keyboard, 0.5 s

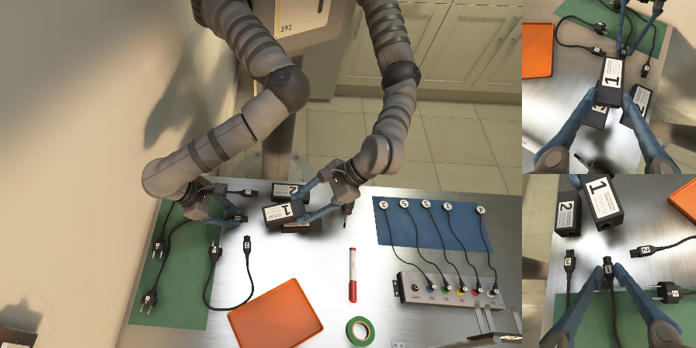R -77 795 371, 58 82 1, 1 0 -100, 20. L 102 743 374, -62 77 -12, -20 -1 98, 49. Camera 814, 0 84 54, 100 0 0

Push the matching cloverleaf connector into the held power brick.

R> d4 r29 s2 q2 l1 x19 L> a1 f1 w1 x10
